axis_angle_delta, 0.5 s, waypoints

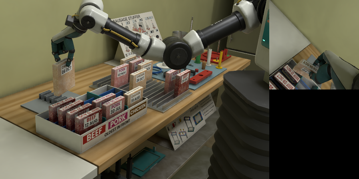R 669 -272 252, -2 1 -100, 86 -52 -2, 9, tips 15 29 124, 15 61 125, 6 45 63, -10 43 56, -22 41 51. Base. Camera 616 878 638, -16 -91 -39, -99 15 6

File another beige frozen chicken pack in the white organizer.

position: 1.8 4.2 0.1; rotation: 0.34 0.00 0.94 1.4; gripper: 0.0; thumb: 0.1 1.3 -0.4; index: 0.2 -1.4 -0.5; middle: 0.0 -0.1 0.1; ring: 0.0 -0.1 0.0; little: 0.1 -0.1 0.1
base: 0.0 0.0 0.0
